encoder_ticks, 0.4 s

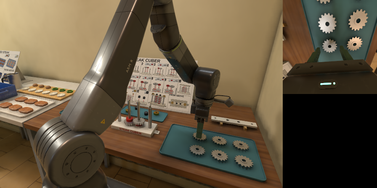R joints 23 43 89 0 48 -114, 488 -252 43, 0 1 -100, -100 -1 0, 66. Torso joints 414. Base. Camera -153 -271 443, 85 37 -37, 40 -92 -1
2310,2535,3059,2053,2597,756,66,414,0,0,2048

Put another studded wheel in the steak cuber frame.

2307,2563,3062,2047,2570,756,66,414,0,0,2048
